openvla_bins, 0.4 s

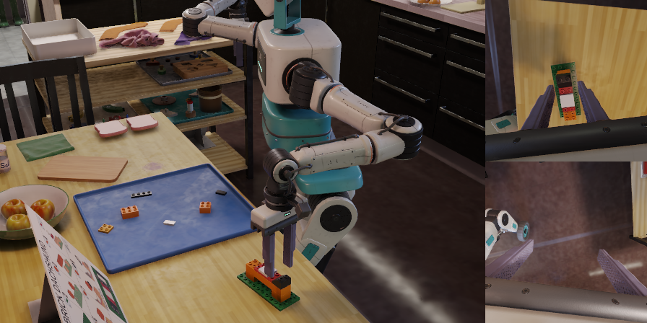R -18 -417 2335, 2 89 46, -9 -46 88, 128. L 83 239 1332, 1 89 46, -78 30 -56, 46. Base. Camera 1682, -2 -89 -46

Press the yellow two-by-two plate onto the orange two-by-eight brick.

128 128 128 128 128 128 255 72 102 154 128 116 121 92 128 128 128
